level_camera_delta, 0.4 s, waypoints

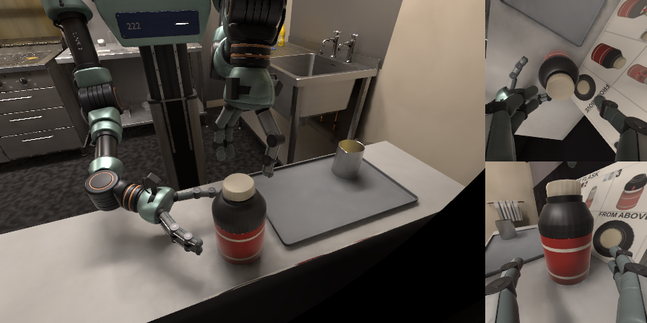R -80 389 350, 97 14 -21, -21 0 -98, 126, tips 0 -75 146, 12 73 147, -12 73 147. L 1 235 340, -6 97 -25, 70 -14 -70, 84, tips 0 51 145, 12 -50 146, -12 -50 146. Base. Camera 462, -1 58 82, 100 1 0

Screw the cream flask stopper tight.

R463474507500500499500t500500500i500500500m500500501 L511482506474500506501t500501500i500500500m500500500 B500500500
